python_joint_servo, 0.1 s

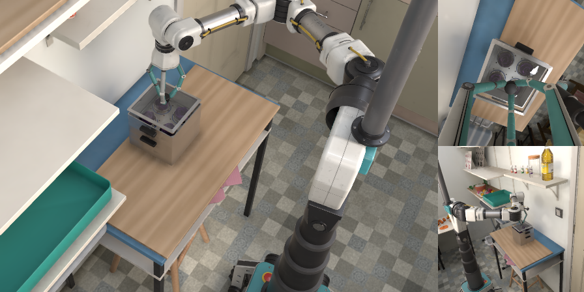R joints 82 46 -83 104 86 -91 -108, 581 -197 224, -2 4 -100, -97 23 3, 24, tips 0 -18 199, 15 8 199, -17 10 199. Torso joints 439. Base. Camera 53 949 1640, 17 -58 -79, -92 -38 8
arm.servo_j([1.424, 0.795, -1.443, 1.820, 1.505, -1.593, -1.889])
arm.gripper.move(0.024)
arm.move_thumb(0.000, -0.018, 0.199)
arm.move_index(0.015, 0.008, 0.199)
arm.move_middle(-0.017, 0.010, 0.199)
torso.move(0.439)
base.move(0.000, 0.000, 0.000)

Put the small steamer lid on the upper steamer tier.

arm.servo_j([1.423, 0.795, -1.442, 1.812, 1.513, -1.597, -1.895])
arm.gripper.move(0.009)
arm.move_thumb(0.000, -0.006, 0.195)
arm.move_index(-0.004, 0.000, 0.193)
arm.move_middle(0.002, 0.001, 0.192)
